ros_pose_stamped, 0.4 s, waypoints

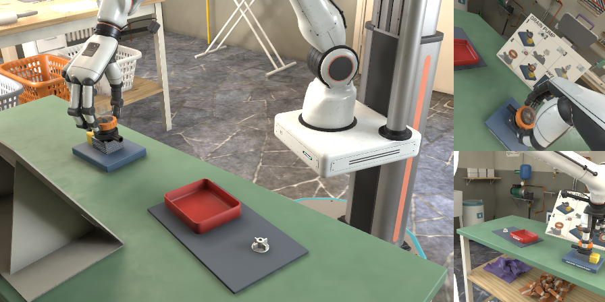R 700 -2 882, -1 0 -100, 78 63 -1, 59, tips 22 26 177, 34 107 178, 9 106 178, -14 57 84, -31 56 76. Camera 798 1101 1355, -31 -82 -47, -93 36 -2
pose: {position: {x: 0.7001, y: -0.0015, z: 0.8821}, orientation: {x: -0.432, y: -0.902, z: 0.002, w: 0.007}}
gripper: {position: 0.0593}
thumb: {thumb_x: 0.0217, thumb_y: 0.0261, thumb_z: 0.1766}
index: {index_x: 0.0341, index_y: 0.1069, index_z: 0.1781}
middle: {middle_x: 0.0090, middle_y: 0.1064, middle_z: 0.1783}
ring: {ring_x: -0.0137, ring_y: 0.0569, ring_z: 0.0844}
little: {little_x: -0.0308, little_y: 0.0564, little_z: 0.0758}

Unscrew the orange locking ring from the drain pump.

pose: {position: {x: 0.6993, y: -0.0013, z: 0.8825}, orientation: {x: -0.628, y: -0.778, z: 0.001, w: -0.002}}
gripper: {position: 0.0592}
thumb: {thumb_x: 0.0219, thumb_y: 0.0257, thumb_z: 0.1766}
index: {index_x: 0.0341, index_y: 0.1059, index_z: 0.1781}
middle: {middle_x: 0.0090, middle_y: 0.1064, middle_z: 0.1782}
ring: {ring_x: -0.0145, ring_y: 0.0573, ring_z: 0.0898}
little: {little_x: -0.0296, little_y: 0.0553, little_z: 0.0844}
